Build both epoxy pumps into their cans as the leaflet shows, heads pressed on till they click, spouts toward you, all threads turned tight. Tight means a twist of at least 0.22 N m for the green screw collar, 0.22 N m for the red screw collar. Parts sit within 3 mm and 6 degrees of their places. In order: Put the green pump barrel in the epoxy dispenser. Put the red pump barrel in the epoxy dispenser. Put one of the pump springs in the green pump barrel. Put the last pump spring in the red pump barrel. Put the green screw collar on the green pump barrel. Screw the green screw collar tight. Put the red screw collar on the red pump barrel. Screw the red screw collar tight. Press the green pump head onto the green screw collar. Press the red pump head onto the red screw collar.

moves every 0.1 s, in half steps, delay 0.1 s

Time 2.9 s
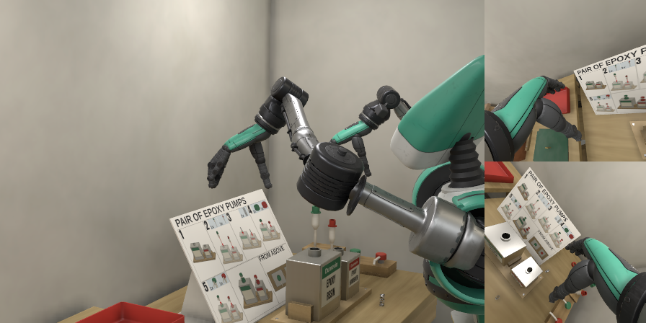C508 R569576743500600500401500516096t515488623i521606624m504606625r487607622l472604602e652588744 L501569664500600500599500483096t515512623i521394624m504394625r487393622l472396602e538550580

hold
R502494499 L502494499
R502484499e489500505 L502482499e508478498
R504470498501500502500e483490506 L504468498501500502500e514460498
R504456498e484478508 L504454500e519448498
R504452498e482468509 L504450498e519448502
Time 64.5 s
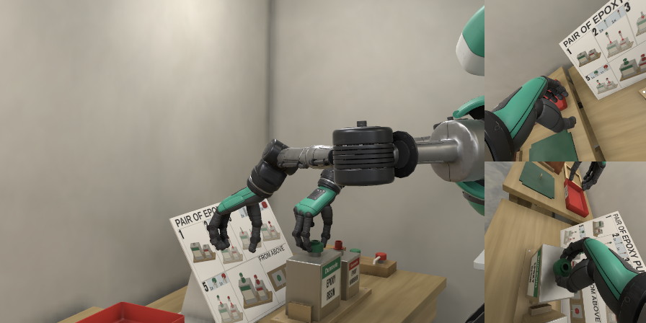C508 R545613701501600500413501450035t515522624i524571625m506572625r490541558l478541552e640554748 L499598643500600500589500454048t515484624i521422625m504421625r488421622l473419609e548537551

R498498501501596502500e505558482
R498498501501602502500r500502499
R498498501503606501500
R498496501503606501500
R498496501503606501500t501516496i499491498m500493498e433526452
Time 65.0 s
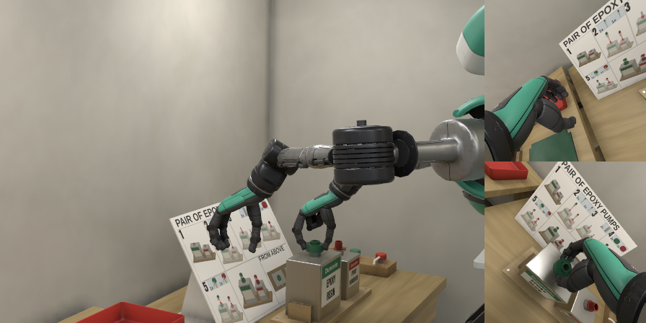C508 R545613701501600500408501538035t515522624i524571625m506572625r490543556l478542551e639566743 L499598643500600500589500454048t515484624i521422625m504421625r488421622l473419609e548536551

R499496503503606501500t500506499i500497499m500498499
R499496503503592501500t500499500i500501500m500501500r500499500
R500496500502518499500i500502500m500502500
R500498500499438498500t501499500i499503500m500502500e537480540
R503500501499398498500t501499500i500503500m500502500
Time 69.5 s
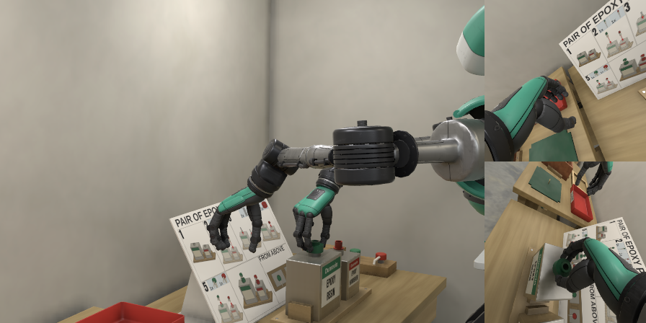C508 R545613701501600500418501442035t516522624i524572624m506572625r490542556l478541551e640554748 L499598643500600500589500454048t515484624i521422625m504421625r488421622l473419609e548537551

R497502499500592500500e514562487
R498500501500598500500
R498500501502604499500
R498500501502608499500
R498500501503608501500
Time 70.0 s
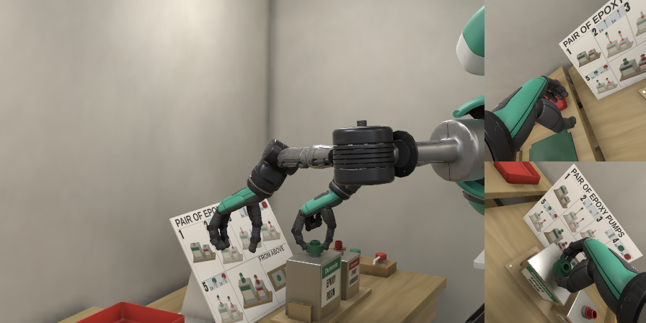C508 R545613700501600500404501526035t515522624i524571624m506572625r490542556l478541551e640564745 L499598644500600500589500454048t515484624i521422625m504421625r488421622l473419609e548537551

R499500503503608501500t501511498i499496500m500494499
R499498503502606499500t500501500i500499500m500499500e426524438
R499498503502566499500t500499500i500501500m500501500
R500500500502484499500t500499500i500502500m500502500
R503500501499418498500t501499500i500503500m500502500
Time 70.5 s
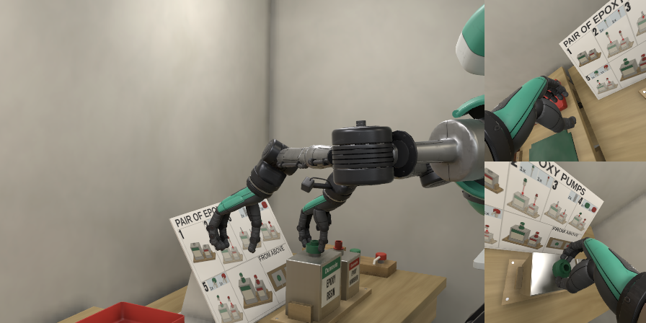C508 R545613701500600500448500585038t515519624i524572625m506573625r490542556l478541551e625571732 L499598643501600500589500454048t515484624i521422625m504421625r488421622l473419609e548536551

R504500503499392498500i500502500m500502500e571470559
R503500501499388498500
R502500499497388499500
R499498498498390501500i500499500
R499498498496396502500t499500500i500499500r500500501e521450525
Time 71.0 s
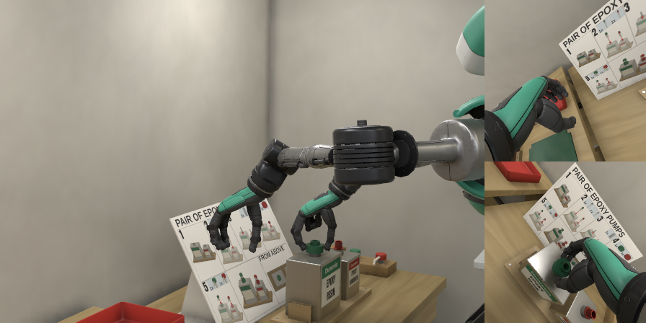C508 R546613701502600501400502506042t516518624i524575625m506575625r490542556l478541551e640565745 L499598644500600500589500454048t515484624i521422625m504421625r488421622l473419609e548536551

R502498499496402500500t499499500l500499501e498438519
R500496504496408502500i500501500r500498503l500499503
R499498503496410502500
R498498501498404501500r500500502
R497498499498396501500r500500501
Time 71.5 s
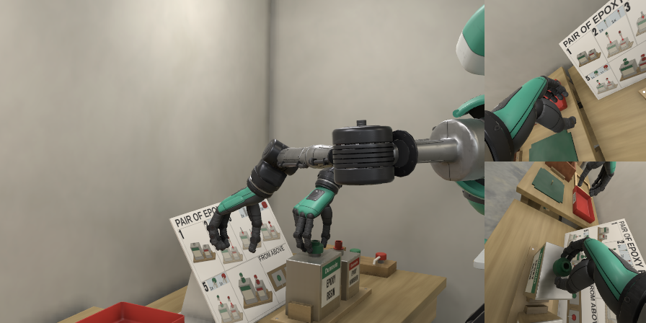C508 R546613701501600501431501427043t515518624i524575625m506576625r490540559l478540554e640556747 L499598644500600500589500454048t515484624i521422625m504421625r488421622l473419609e548536551

R499498498497392499500e421506456
R500500500497390499500r500500501
R498498501500390500500i500501500m500501500r500500502l501499502
R500498500500390500500
R500498500502388499500r500499503l501499503
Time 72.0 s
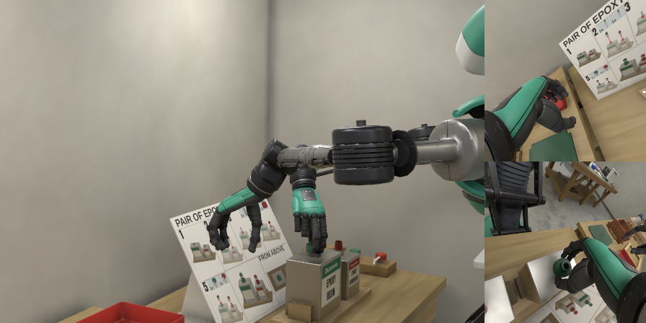C508 R545613701500600499524499403043t515517624i524575625m506576625r490541561l479540555e620558734 L499598644500600500589500454048t515484624i521422625m504421625r488421622l473419609e547536551

R500498500502388499500t500501500i499501501r500499505l500500504e417470407
R500498500502390499500t500505500i499496501m500495500
R499498503503390501500l500500502
R499498503503428501500t500505500i500495500
R499500503504486498500t499499500i500494500m500500501
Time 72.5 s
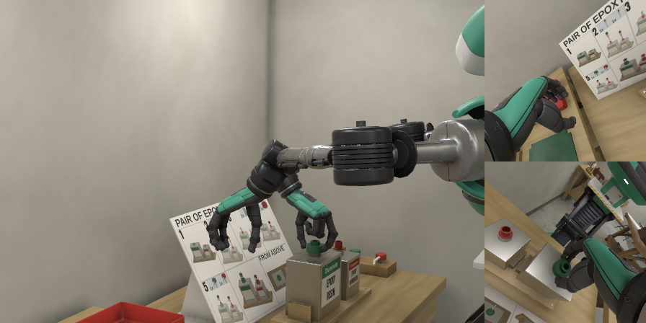C508 R545613700500600498594499466038t516520625i523573626m506573625r491540566l479539560e602552712 L499598644500600500589500454048t515484624i521422625m504421625r488421622l473419609e547537551

R501502502504542498500t499505499i500496499m500498499
R501504502503582501500t500513497i499493498m500493498r500500498l500500498e531510556
R499504503503602501500t502522495i499491498m499490497r500500497l501500497
R499502503501606502500t503522495i499490498
R501502502501606502500i499489498m500489497r500500497l501501497e582520592
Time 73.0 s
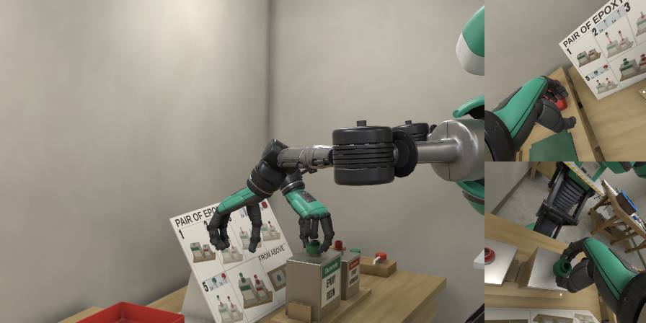C508 R545613701501600500561500421035t515522624i524571625m506573625r491540564l479539557e606554719 L499598644500600500589500454048t515484624i521422625m504421625r488421622l473419609e548536551

R500502500501608502500m500489497r500500497
R500502500501608502500l500500498
R501502502501608502500r500500497l500500498e595506568
R501502502501606502500
R501502502501602502500r499500497l500501498
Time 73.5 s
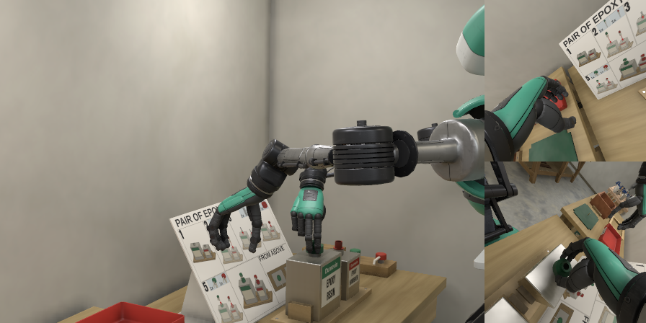C508 R545613701501600500469501405035t516522624i524571625m506572625r491540560l479540554e628558740 L499598644500600500589500454048t515484624i521422625m504421625r488421622l473419609e548536551

R500500500502598504500e560478533
R500500500502592504500
R500500500501586502500t503521494i498489497r500501499l500501498e529504510
R500500500500588500500e522548494
R500500500500594500500e507562483
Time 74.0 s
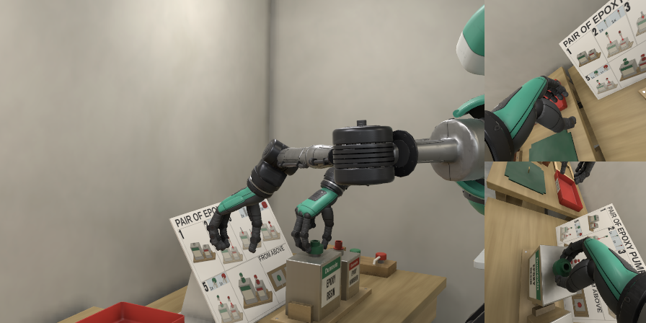C508 R545613701501600500408501461035t516522624i524571625m506572625r490540557l478541552e642555748 L499598644501600500589500454048t515484624i521422625m504421625r488421622l473419609e548536551

R500500500503602501500r500502499
R500498500503606501500
R498498501503606501500
R498498501502606499500t501518496i498490498m500492498
R498498501502608499500t500508498i499496499m500497499e423524442
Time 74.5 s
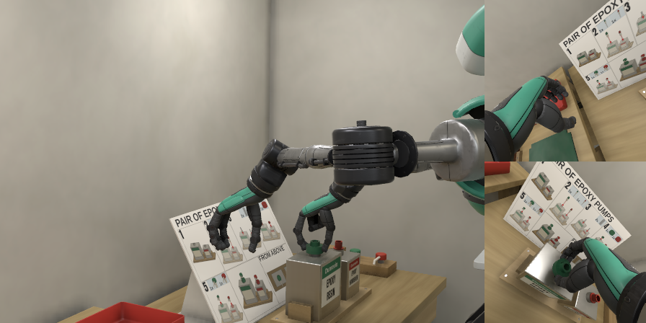C508 R545614701500600499414500551035t517521624i524571625m506571625r490542556l478542551e637568742 L499598644500600500589500454048t515484624i521422625m504421625r488421622l473419609e548536551

R498496501502606499500t500501500i500501500m500501500
R500496500502572499500t501500500i500502500m500502500
R502496499502530499500t501500500i500503500m500503500
R502498499t501499500i500503500m500502500
Rt501498500i500503500m500503500
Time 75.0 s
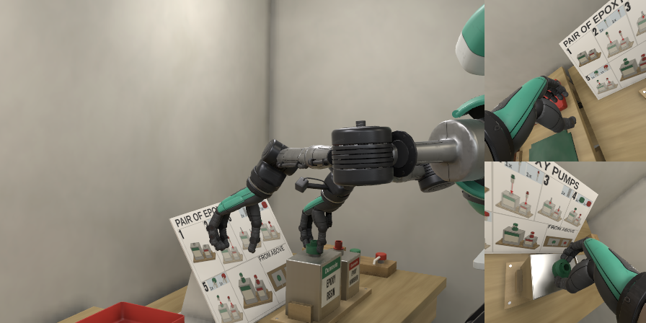C508 R545613701500600500460500592040t516519624i524573625m506574625r490542556l478542551e624573730 L499598644500600500589500454048t515484624i521422625m504421625r488421622l473419609e547536551

R500500500501496497500m500502500
R500502500499464498500
R500502500499420498500t499499500r500499502l500499501e553478554
R503500501500396500500r500498506l500498505
R503498501498390501500t498500500i500501500r500500505l500499504
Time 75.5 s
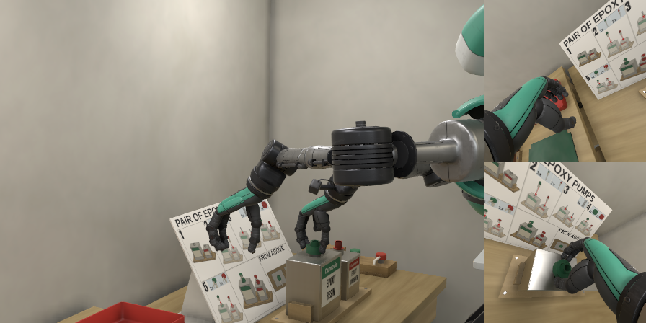C508 R545614701501600500429500571044t517517624i524576625m506576625r490541557l478541551e628571735 L499598643501600500589500454048t515484624i521422625m504421625r488421622l473419609e547536551

R502500499497388499500r500499504l500499503
R502498499497388499500r500500502l500500502e555464540
R502498499498394501500r500500502
R500500500496400502500r500500502e511444523
R501500502496404502500r500500502l501500502e492444515
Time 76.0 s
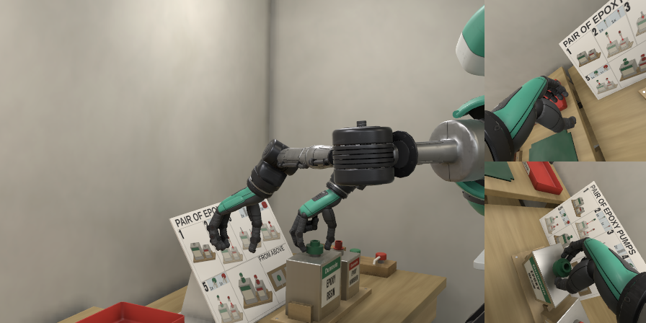C508 R546614700501600501402502479045t515517624i524577625m506576625r490541563l478540556e643563746 L499598644500600500589500454048t515484624i521422625m504421625r488421622l473419609e548537551

R498494505496410502500r500500502
R499498503497410499500r500500502
R497498499497402499500l500500502
R499500498497394499500
R499500498498390501500
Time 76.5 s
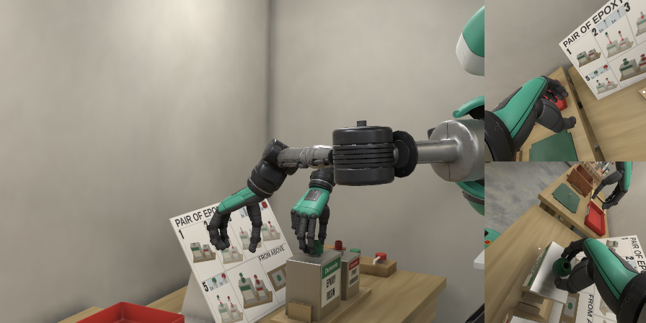C508 R545613701501600500453501412045t515517624i524577625m506576625r490540566l479540559e636558745 L499598644500600500589500454048t515484624i521422625m504421625r488421622l473419609e548537551

R500498500498390501500l500499500e410492441
R500498500500390500500
R500498500502388499500
R500500500502388499500
R500498500502390499500t500503500i500498500m500497500
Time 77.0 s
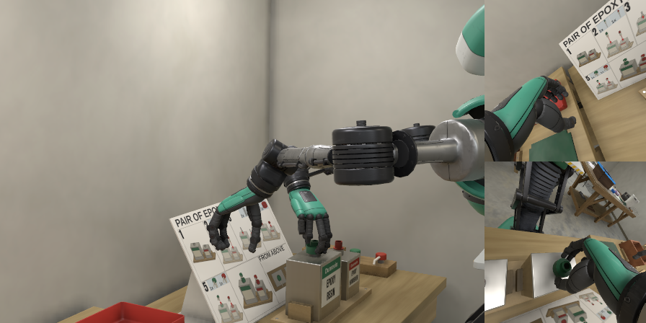C508 R545614701500600499551499414045t515517624i524577625m506576625r490540566l478539559e613557728 L499598644500600500589500454048t515484624i521422625m504421625r488421622l473419609e547536551

R501498502502390499500t500505500i500495500m500495500
R501498502504400498500m500495500e457476430
R499498503504450498500t500501500i500496500m500495500
R499500503504510500500t499500500i500496500m500500499
R502504504503560501500t500507499m500496499r500500499
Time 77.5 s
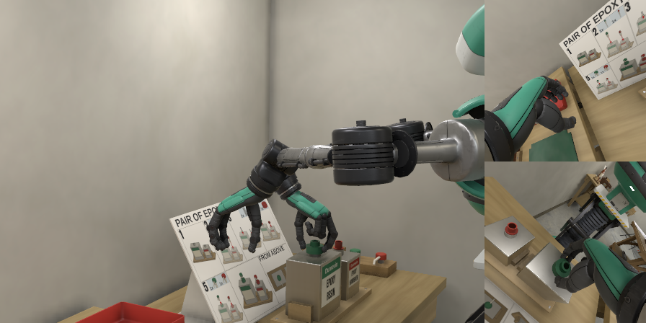C508 R545614700501600499595499467039t516519625i524573625m506573626r490540566l478539559e600552709 L499598643500600500589500454048t515484624i521422625m504421625r488421622l473419609e548536551

R502504504503590501500t501516497i499494499m500492498r500500497l501501498
R499502503500604500500t502523495i498491498m500489497e556518584
R498502501500608500500t503521495r500500497l501501497
R500502500501608502500t503521494i499489497m499487496r500500497
R500502500501608502500l500500498e593516582
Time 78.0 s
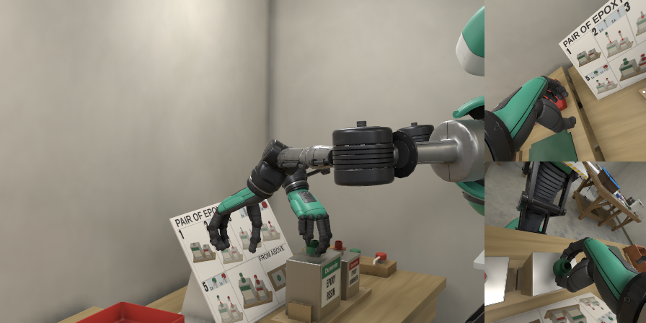C508 R545614701501600500538500407035t516522624i524571625m507572625r490540563l479540557e611556726 L499598644500600500589500454048t515484624i521422625m504421625r488421622l473419609e548537551

R501502502501608502500t501521495r500500497l500500498
R499500503501606502500i498490498l500500498
R499500503501604502500r500500497l500501498
R499500503501602502500e571482541
R499500503501596502500r499501498l500501498
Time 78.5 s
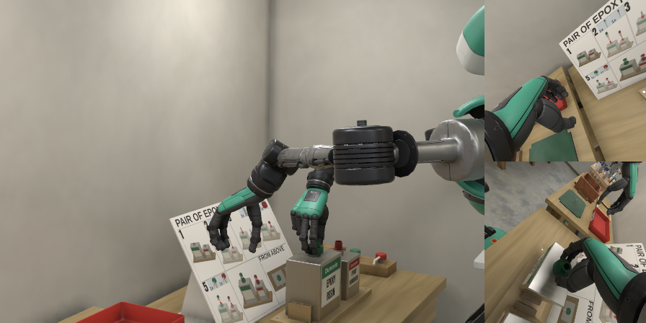C508 R545614701501600500445501416035t516522624i524571625m506572625r491540559l479540553e634559744 L499598643500600500589500454048t515484624i521422625m504421625r488421622l473419609e548536551

R500500500501590502500
R500500500501588502500e529522504
R500500500503590501500r500501499l500501499e519560489
R501498502503598501500
R500498500503604501500
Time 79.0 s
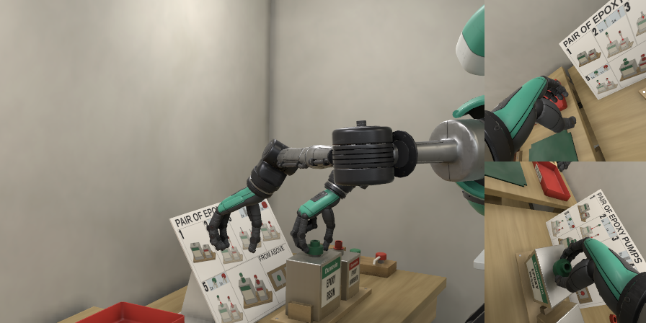C508 R545614701501600500401501485035t516521624i524571625m506572625r490541557l478542552e643561747 L499598644500600500589500454048t515484624i521422625m504421625r488421622l473419609e547537551

R498498501503606501500r500501499
R498498501501606502500
R499498503501606502500t501514497i499493499m500492498
R501498502502606499500t500504500i500499500m500498500
R500496500502580499500t500499500i500501500m500501500r500499501
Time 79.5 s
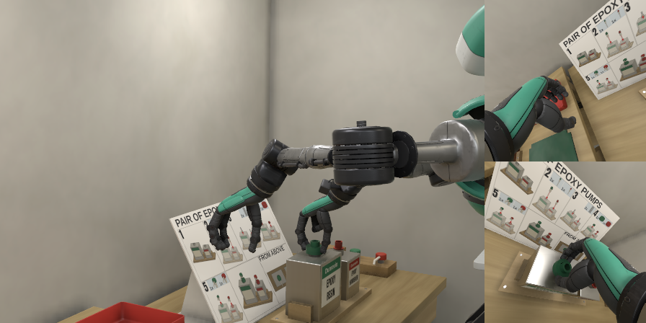C508 R545614701500600499432500573035t516521625i524571625m506571625r490542556l478542551e632571737 L499598644500600500589500454048t515484624i521422625m504421625r488421622l473419609e547537551

R500498500502502499500i500502500m500502500e495494498
R500498500501428497500t501499500i500503500m500502500e544474545
R505500502499396498500t500499500i500503500m500503500
R505500502498390501500t499498500i500503500m500503500
R503500501498390501500
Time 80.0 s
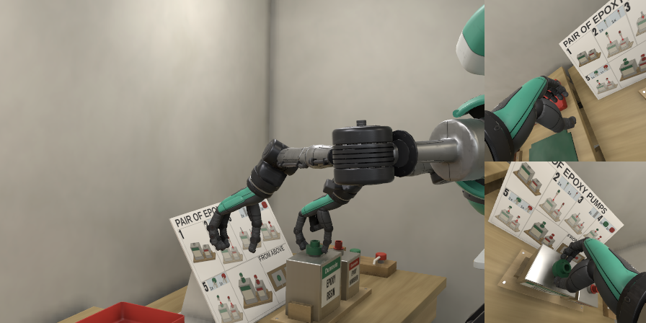C508 R545614701501600500413501550042t516518625i524574625m506575626r490541557l478542551e634570739 L499598644500600500589500454048t515484624i521422625m504421625r488421622l473419609e548536551

R500500500498392501500r500500501l500499501e546464536
R501500497498396501500i500501500r500500503l500500503
R502498499498402501500t499500500r500499503l500499504e509464518
R501498502498406501500r500499507
R499498503496408500500l501497504
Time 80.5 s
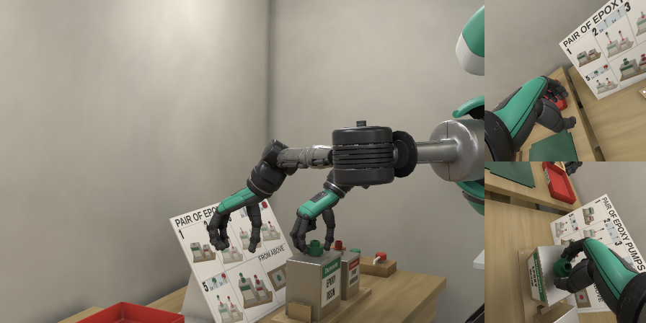C508 R545614701501600501409502460045t516516625i524576625m506576626r490541560l478541555e643562747 L499598644500600500589500454048t515484624i521422625m504421625r488421622l473419609e548537551

R498498501496404500500l501498503
R498498501498398501500r500500502l501499503
R499498498498394501500
R499498498497392499500l500500502
R500498500499390498500l500500501
